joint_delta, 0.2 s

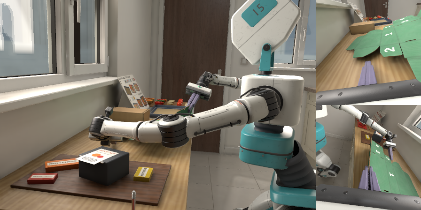R joints 90 64 -82 115 -50 52 -62, 423 -81 930, 7 83 -56, 97 8 24, 3. L joints 70 45 -72 55 -42 60 -80, 657 216 801, 34 -81 -47, -92 -39 0, 0. Torso joints 208. Base. Camera -40 1168 1163, 45 -88 -16, -89 -46 3

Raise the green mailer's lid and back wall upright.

R506499508499506507506497 L500500500501500500500500 B500500500
